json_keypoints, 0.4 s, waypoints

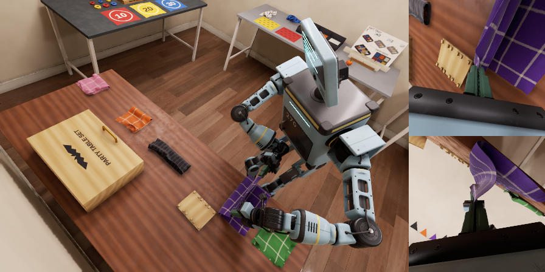R 339 144 73, 85 51 -11, -42 56 -71, 2. L 569 286 84, 29 -49 -82, -53 63 -57, 2. Base. Camera 974 504 1005, -35 -54 -76, -92 33 19
{"right": {"points": [236.2, 83.6, 86.3, 343.4, 138.3, 80.9, 334.1, 150.6, 65.4]}, "left": {"points": [534.0, 344.6, 182.8, 563.2, 292.4, 78.1, 574.6, 278.7, 90.5]}, "base": [0.0, 0.0, 0.000]}

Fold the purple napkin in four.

{"right": {"points": [229.5, 91.2, 79.5, 336.3, 146.9, 74.9, 327.6, 157.6, 57.1]}, "left": {"points": [529.0, 357.9, 172.9, 561.0, 301.7, 71.3, 571.3, 289.4, 83.3]}}
